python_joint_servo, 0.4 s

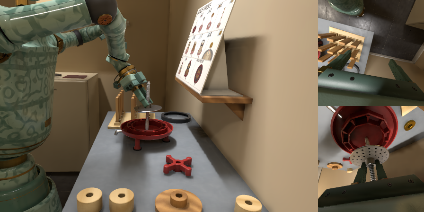R joints 123 -4 -119 98 -134 97 -79, 531 -4 160, 56 -28 -78, 46 89 1, 26. L joints 158 84 -126 116 153 -133 82, 389 425 276, 0 0 -100, 0 100 0, 110. Torso joints 246. Base. Camera 485 -851 362, 10 96 -24, 99 -10 4
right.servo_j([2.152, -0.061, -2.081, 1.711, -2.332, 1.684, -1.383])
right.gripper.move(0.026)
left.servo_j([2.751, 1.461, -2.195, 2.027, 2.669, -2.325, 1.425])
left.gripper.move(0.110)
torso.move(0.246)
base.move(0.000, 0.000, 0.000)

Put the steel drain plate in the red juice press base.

right.servo_j([1.986, -0.098, -2.161, 1.655, -2.450, 1.635, -1.284])
right.gripper.move(0.000)
left.servo_j([2.750, 1.462, -2.196, 2.028, 2.667, -2.323, 1.424])
